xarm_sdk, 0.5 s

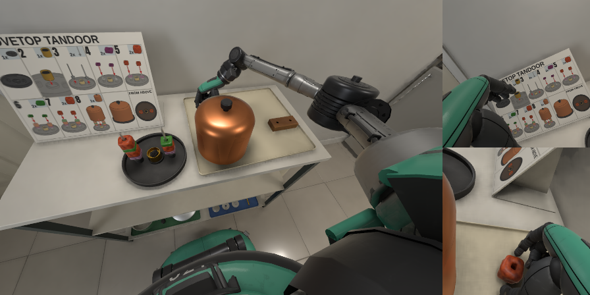R 617 -161 29, -20 11 -97, 48 88 1, 30, tips 15 16 124, 15 78 125, 6 44 74, -10 40 66, -21 39 60. L 396 271 365, 34 -25 -91, -94 0 -35, 96, tips 15 12 123, 21 -106 124, 4 -106 125, -13 -107 122, -28 -104 102. Base. Camera 147 -28 444, 53 -24 -81, -34 -94 6
right.set_servo_cartesian([616.7, -161.4, 28.7, 179.7, -13.3, 151.5])
right.set_gripper_position(266)
right.move_thumb(14.6, 15.8, 124.0)
right.move_index(15.0, 78.1, 124.9)
right.move_middle(6.0, 43.5, 74.1)
right.move_ring(-9.9, 40.3, 66.1)
right.move_little(-21.1, 38.7, 59.9)
left.set_servo_cartesian([395.9, 271.3, 364.9, -158.9, -13.6, -95.1])
left.set_gripper_position(850)
left.move_thumb(15.1, 12.0, 123.1)
left.move_index(21.1, -105.7, 124.2)
left.move_middle(4.0, -106.3, 125.3)
left.move_ring(-12.5, -106.9, 121.6)
left.move_little(-28.1, -104.4, 102.2)
base.move(0.0, 0.0, 0.0)

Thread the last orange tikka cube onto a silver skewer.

right.set_servo_cartesian([616.9, -161.4, 29.3, 179.7, -13.3, 151.5])
right.set_gripper_position(169)
right.move_thumb(14.7, 22.5, 124.0)
right.move_index(15.0, 70.7, 124.9)
right.move_middle(6.6, 43.3, 74.4)
right.move_ring(-9.9, 40.6, 65.8)
right.move_little(-20.8, 38.6, 59.9)
base.move(-0.1, -0.1, 0.0)
